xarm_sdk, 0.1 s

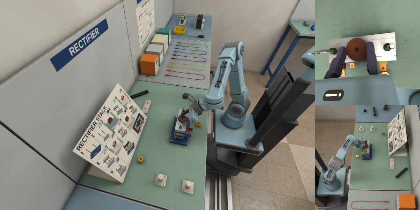R 427 280 1007, 71 6 -70, 8 -100 -1, 44. Base. Camera 412 861 1684, 19 -66 -73, -97 -24 -3
arm.set_servo_cartesian([426.5, 280.3, 1006.6, -179.6, -45.3, 4.0])
arm.set_gripper_position(524)
base.move(0.0, 0.0, 0.0)

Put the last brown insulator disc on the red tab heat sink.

arm.set_gripper_position(417)
base.move(0.0, -0.1, 0.0)
